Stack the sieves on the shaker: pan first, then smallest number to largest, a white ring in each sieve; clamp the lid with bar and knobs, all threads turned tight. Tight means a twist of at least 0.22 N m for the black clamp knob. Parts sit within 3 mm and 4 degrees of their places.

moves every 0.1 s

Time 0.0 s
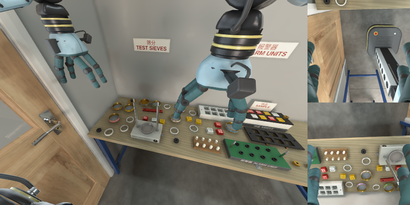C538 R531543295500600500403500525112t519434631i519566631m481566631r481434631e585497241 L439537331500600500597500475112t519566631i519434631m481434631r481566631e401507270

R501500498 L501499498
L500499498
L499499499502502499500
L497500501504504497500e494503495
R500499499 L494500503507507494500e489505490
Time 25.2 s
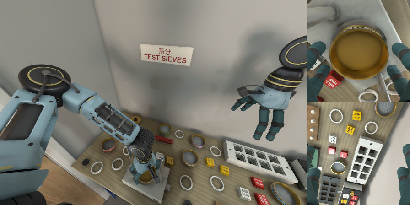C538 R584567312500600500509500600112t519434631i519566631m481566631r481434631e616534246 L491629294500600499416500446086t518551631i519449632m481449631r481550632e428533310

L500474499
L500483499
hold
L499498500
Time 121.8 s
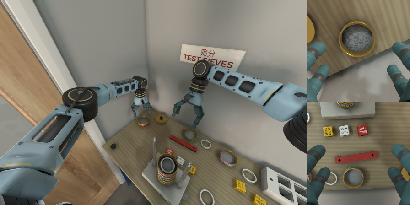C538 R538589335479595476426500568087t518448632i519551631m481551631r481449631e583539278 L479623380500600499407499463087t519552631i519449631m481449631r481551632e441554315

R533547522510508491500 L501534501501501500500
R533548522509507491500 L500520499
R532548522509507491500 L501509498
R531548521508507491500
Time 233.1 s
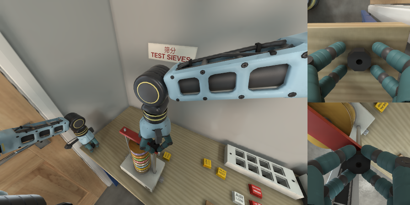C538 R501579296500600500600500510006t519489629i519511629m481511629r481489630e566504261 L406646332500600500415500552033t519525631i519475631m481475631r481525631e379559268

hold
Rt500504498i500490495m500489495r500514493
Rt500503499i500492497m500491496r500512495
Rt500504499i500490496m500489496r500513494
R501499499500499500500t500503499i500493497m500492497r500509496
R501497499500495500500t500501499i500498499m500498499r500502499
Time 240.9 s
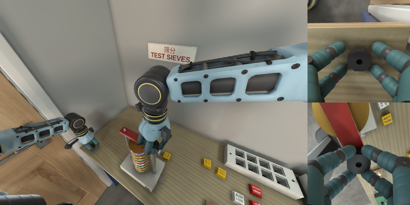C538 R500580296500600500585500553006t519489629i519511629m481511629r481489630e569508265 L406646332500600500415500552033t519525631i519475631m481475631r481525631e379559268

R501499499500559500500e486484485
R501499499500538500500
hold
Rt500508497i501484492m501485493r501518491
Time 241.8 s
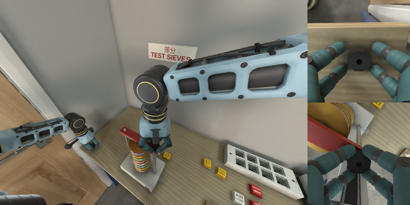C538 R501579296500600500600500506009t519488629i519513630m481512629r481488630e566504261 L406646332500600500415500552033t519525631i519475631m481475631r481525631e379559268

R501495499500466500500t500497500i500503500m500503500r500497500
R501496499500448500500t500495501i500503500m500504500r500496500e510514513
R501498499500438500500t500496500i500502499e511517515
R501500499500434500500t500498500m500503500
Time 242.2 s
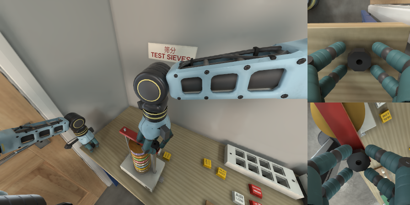C538 R501578296500600500578500563017t519484629i519516630m481516629r481483630e569508265 L406646332500600500415500552033t519525631i519475631m481475631r481525631e379559268

R501500499500434500500e510520516
R501500499500433501500t500499500i500502500m500502500r500498500
R501500498500433501500t500497501i500503501m500503501r500497500e507518513
R501500498500433500500m500502501
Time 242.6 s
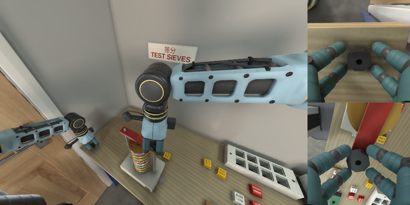C538 R501578296499600500506500600020t519482630i519518630m481518630r481481630e573515270 L406646332500600500415500552033t519525631i519475631m481475631r481525631e379560268

R501500498500434500500t500497501i500503501m500502501
R500500499500434500500m500502501r500498501e503519512
R500500499500434500500t500498501
R501500499500433500500e501516509
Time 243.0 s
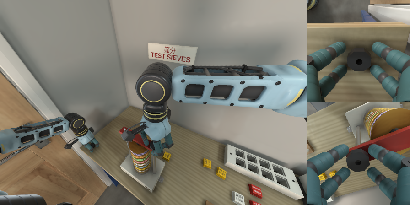C538 R501578296499600500430500572025t519479631i519520631m481520631r481479631e575522274 L406646332500600500415500552033t519525631i519475631m481475631r481525631e379560268

R501500498500433500500m500501500
R501499499500433500500
R500499499500434500500e499516508
R500500499500434500500
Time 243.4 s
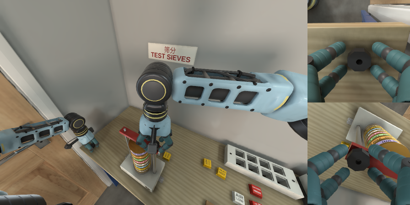C538 R501578296499600499400499497026t519479631i519520631m481521631r481479631e575528277 L406646332500600500415500552033t519525631i519475631m481475631r481525631e379559268

R501500498500434500500
R501500498500440500500e498511505
R501502499500461500500
R501503498500482500500
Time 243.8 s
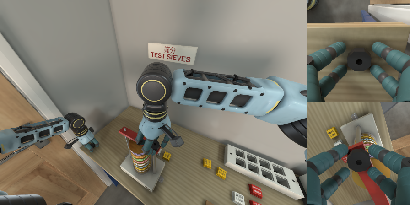C538 R501579296500600499421499438026t519479631i519520631m481521631r481479631e575532279 L406646332500600500415500552033t519525631i519475631m481475631r481525631e379559268

R501503498
hold
hold
hold
Rt500505500i500496500m500496500r500505500
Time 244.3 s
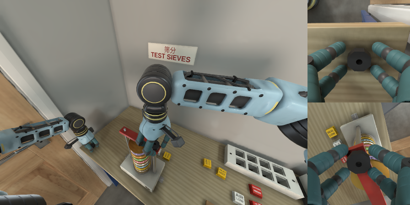C538 R501579296500600499422499437025t519479631i519520631m481521631r481479631e575532279 L406646332500600500415500552033t519525631i519475631m481475631r481525631e379559268

hold
Rt500505500i500496500m500496500r500505500
Rt500505500i500496500m500496500r500505500
Rt500501500i500499500m500499500r500502500
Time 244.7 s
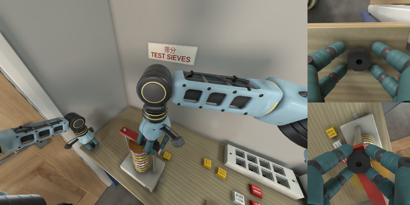C538 R501579296500600499422499437014t519485631i519516631m481516631r481485631e575532279 L406646332500600500415500552033t519525631i519475631m481475631r481525631e379559268

Rt499508497i500489496m500489496r500512495
R500499499501506500500t499514494i500480491m500480491r500521490
R500499499501527500500t500515493i500478490m500478490r500522489
R500499499500549500500t500509497i500489496m500487495r500511496
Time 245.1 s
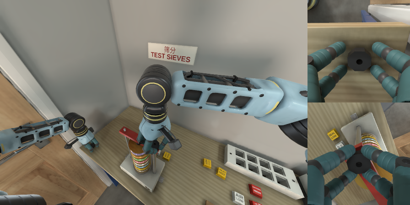C538 R501579296500600500412500452006t519488630i519511629m481512630r481490629e575532279 L406646332500600500415500552033t519525631i519475631m481475631r481525631e379559268

R500499499500562500500t500509497i500489496m500487495r500511496e499487495
R501499499500566500500
R501499499500567500500t499508497i500490496m500488496r500510496e499483492
R501499499500568500500t499507497i500492497m500491496r500509496
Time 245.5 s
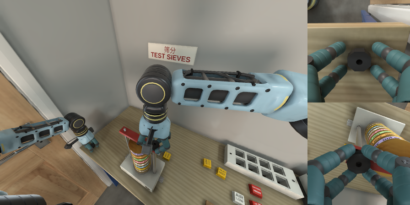C538 R501579296500600500405500531007t519488630i519511630m481512630r481489630e575527277 L406646332500600500415500552033t519525631i519475631m481475631r481525631e379559268

R500499499500568500500t499505498i500494498m500492497r500506497
R500499499500567500500t499504498i500496498m500494497r500505498e497483492
R501500499500567500500m500494498r500505498
R501500499501567500500e496481489
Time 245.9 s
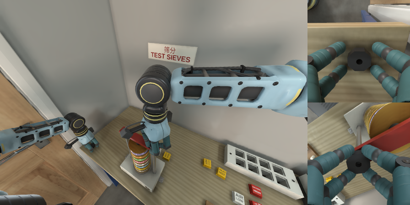C538 R501579296500600500460500591008t519487630i519511630m481513630r481489630e574521274 L406646332500600500415500552033t519525631i519475631m481475631r481525631e379560268

R500499499501567500500t500506498i500494498m500492497r500507497
R500499499501567500500t500508497i500492497m500490496r500510496e493481488
R501500499500567500500i500491497m500489496
R500500499500567500500e491480487
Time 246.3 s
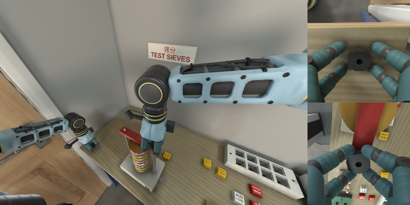C538 R501579296500600500541500591007t519488630i519511630m481512630r481489630e572514270 L406646332500600500415500552033t519525631i519475631m481475631r481525631e379560268

R500499499500567500500i500492497m500490496r500509496
R500499499501567500500t500506498i500493497r500508497
R501499499501567500500i500494497m500491496e488481484
R501499499501560500500r500507497
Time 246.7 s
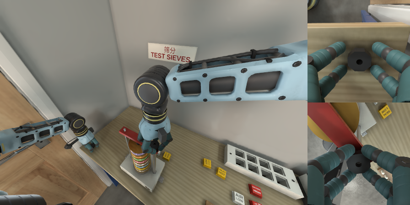C538 R501579296500600500595500532008t519488630i519511630m481513630r481489630e569508265 L406646332500600500415500552033t519525631i519475631m481475631r481525631e379559268

R500500499501540500500i500494498m500492497
hold
R501499499500505500500t499505498r500506498
hold
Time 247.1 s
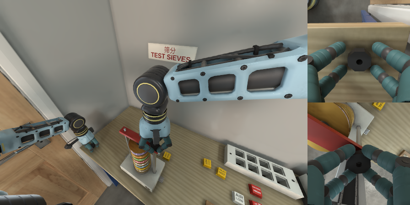C538 R501580296500600500600500507008t519488630i519512630m481513630r481489630e567505262 L406646332500600500415500552033t519525631i519475631m481475631r481525631e379559268

hold
R501497499500495500500t500503499i500496499m500495498r500504499
R501496499500488500500t500501500i500499500m500499500r500501500
R501496499500470500500t500499500i500501500m500502500r500499500
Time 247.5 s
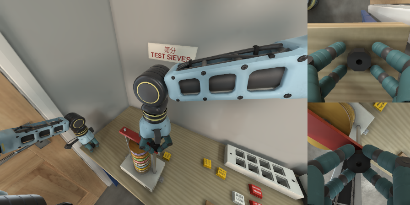C538 R501579296501600500599499516009t519487631i519513631m481513631r481487631e567505263 L406646332500600500415500552033t519525631i519475631m481475631r481525631e379559268

R501496499500452500500t500496500i500503500m500504500r500497500e508512511
R501498499500440501500t500493500i500506500m500507500r500494499e509516513
R501499499500435501500t500493500i500507499m500507500r500494499
R501500499500434500500i500506500m500506500r500494499
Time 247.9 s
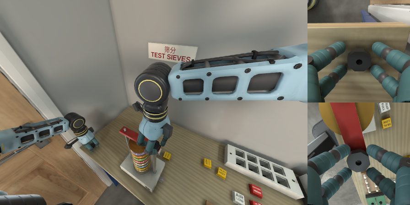C538 R501578296500600500563500578022t519481630i519519630m481520631r481481630e571510267 L406646332500600500415500552033t519525631i519475631m481475631r481525631e379559268

R501500498500434500500i500503500m500502500r500496500e507519515
R500500498500435500500t500499501r500499501
R500500498500435500500
R501500499500435500500e504518511
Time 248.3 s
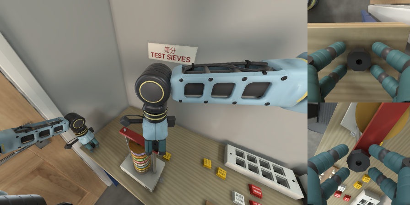C538 R501578296500600500486500599026t519479631i519521631m481521631r481479631e574517272 L406646332500600500415500552033t519525631i519475631m481475631r481525631e379559268

R501500499500434500500
R501500499500434500500
R500499499500435500500e501516509
R501499499500435500500
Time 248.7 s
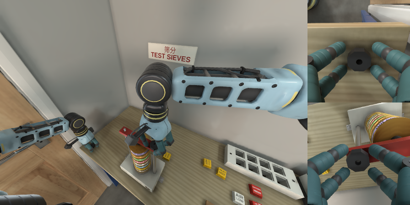C538 R501578296499600500418499558026t519479631i519521631m481521631r481479631e575524275 L406646332500600500415500552033t519525631i519475631m481475631r481525631e379560268

R501500498500435500500
R501500498500434500500e499516508
R501500499500438500500
R501501499500457500500
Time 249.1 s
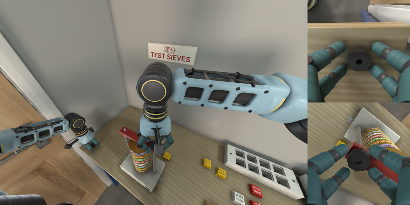C538 R501578296499600500401499483026t519479631i519521631m481521631r481479631e575529278 L406646332500600500415500552033t519525631i519475631m481475631r481525631e379560268

R500503498500479500500
R500503498
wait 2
R501500499500500500500
hold
